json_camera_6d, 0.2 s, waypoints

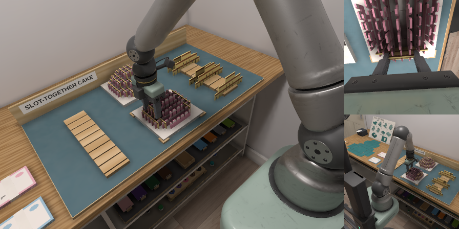R -67 -15 790, 8 72 69, 65 48 -58, 53. Base. Camera 600, -8 -72 -69
{"arm": {"position": [-0.067, -0.015, 0.790], "rotation": [0.753, -0.495, 0.433, 0.653, 0.483, -0.583], "gripper": 0.053}, "base": [0.000, 0.000, 0.000]}

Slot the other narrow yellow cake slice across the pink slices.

{"arm": {"position": [-0.067, -0.015, 0.790], "rotation": [0.753, -0.494, 0.434, 0.653, 0.485, -0.582], "gripper": 0.068}, "base": [0.000, 0.000, 0.000]}
